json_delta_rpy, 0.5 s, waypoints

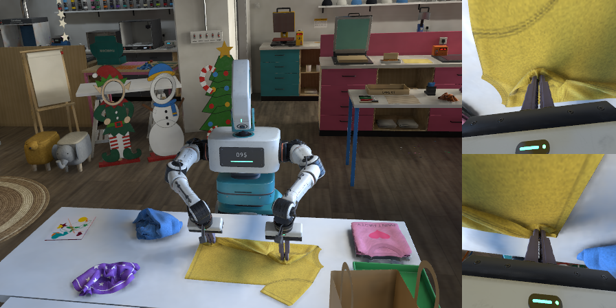R 465 -85 786, -57 0 -82, 0 -100 0, 4. L 550 213 786, -32 1 -95, -1 -100 0, 5. Base. Camera 1930 280 1725, -92 -17 -35, -17 99 -4

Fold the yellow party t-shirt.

{"right": {"position": {"x": 0.3, "y": -0.1, "z": -0.7}, "rotation": {"roll": 0.0, "pitch": -0.1, "yaw": 0.0}, "grip": 0.00}, "left": {"position": {"x": -12.5, "y": -0.3, "z": 17.8}, "grip": 0.05}, "base": {"forward": -0.1, "left": 0.0, "turn_left": 0.0}}
